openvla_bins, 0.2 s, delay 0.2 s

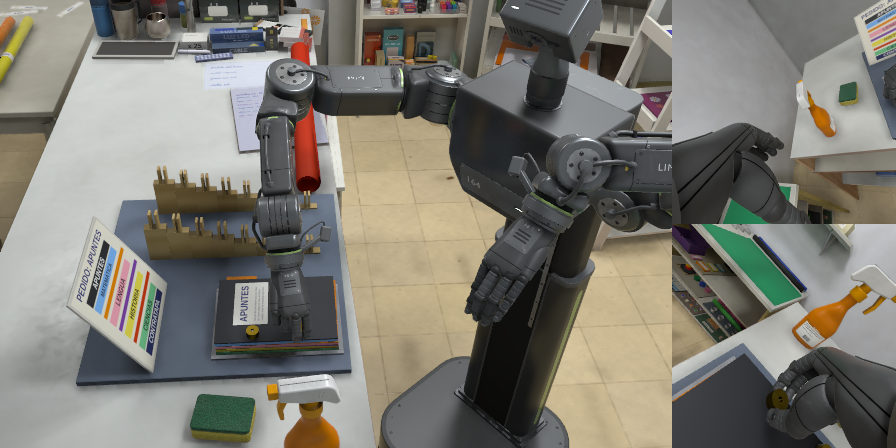R -65 179 1207, -3 74 67, 21 66 -72, 14, tips 12 26 104, 20 54 105, 5 53 104, -8 34 53, -18 33 48. L 217 91 940, -1 75 66, 75 -43 50, 81, tips 13 10 103, 18 -89 104, 3 -90 105, -11 -90 102, -24 -88 86. Base. Camera 990, 1 -75 -66

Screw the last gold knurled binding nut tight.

128 128 128 127 188 181 2 128 128 128 128 128 128 128 128 128 128 128 128 128 127 127 128 128 128 128 128 128 255 128 128 128 128 128 128 128 128 128 128 128 128 128 128 128 128 128 128
